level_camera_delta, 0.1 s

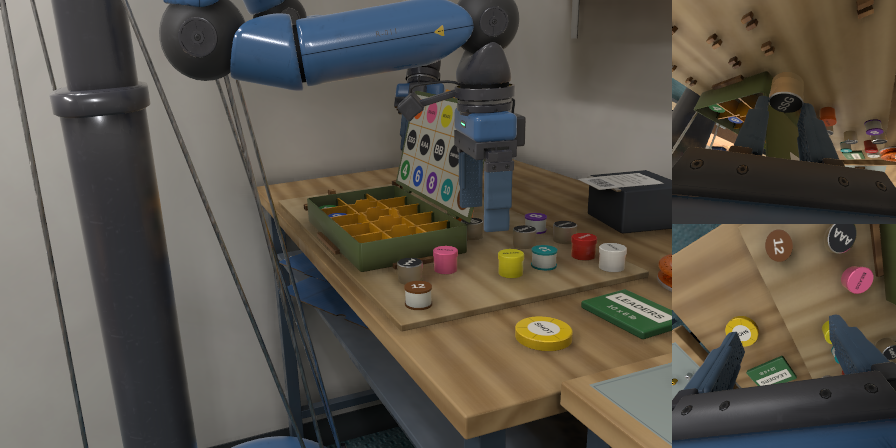R 169 239 767, 0 100 0, -9 0 100, 94. L 143 253 1254, -17 87 -46, 95 2 -32, 34. Base. Camera 376, -2 31 95, 100 6 0

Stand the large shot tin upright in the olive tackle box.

R500500499 L465498503502484501467
